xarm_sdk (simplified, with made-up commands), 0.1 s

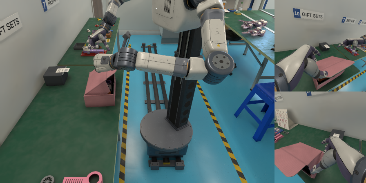R 454 -172 204, 15 67 -72, 96 -27 -4, 72, tips 16 -12 123, 15 106 124, 7 43 74, -10 40 66, -21 39 59. L 514 87 252, -32 -66 -69, -81 56 -16, 43, tips 15 -6 124, 15 -86 125, 6 -43 74, -10 -40 66, -22 -39 59. Camera 779 826 671, -41 -69 -60, -86 51 0
right.set_servo_cartesian([453.6, -172.3, 204.3, -176.5, -43.6, 72.1])
right.set_gripper_position(635)
right.move_thumb(15.6, -12.2, 123.0)
right.move_index(15.3, 105.8, 123.6)
right.move_middle(6.7, 43.4, 74.0)
right.move_ring(-9.7, 40.3, 65.9)
right.move_little(-21.5, 38.8, 59.5)
left.set_servo_cartesian([513.5, 86.6, 251.8, -166.9, -45.3, -133.9])
left.set_gripper_position(385)
left.move_thumb(15.3, -6.4, 124.3)
left.move_index(15.3, -86.3, 125.5)
left.move_middle(5.8, -43.5, 74.1)
left.move_ring(-10.1, -40.4, 66.0)
left.move_little(-21.5, -39.4, 59.4)

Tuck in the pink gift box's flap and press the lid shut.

right.set_servo_cartesian([485.6, -152.2, 220.8, -166.0, -38.9, 66.2])
right.set_gripper_position(631)
right.move_thumb(15.5, -12.3, 123.3)
right.move_index(15.4, 105.6, 124.0)
right.move_middle(6.6, 43.4, 73.9)
right.move_ring(-9.8, 39.8, 66.3)
right.move_little(-21.3, 38.8, 59.6)
left.set_servo_cartesian([474.9, 59.2, 265.0, -168.5, -41.9, -128.8])
left.set_gripper_position(325)
left.move_thumb(15.3, -11.4, 124.3)
left.move_index(15.3, -81.3, 125.5)
left.move_middle(5.8, -43.4, 74.0)
left.move_ring(-10.1, -40.4, 66.2)
left.move_little(-21.2, -39.5, 58.7)
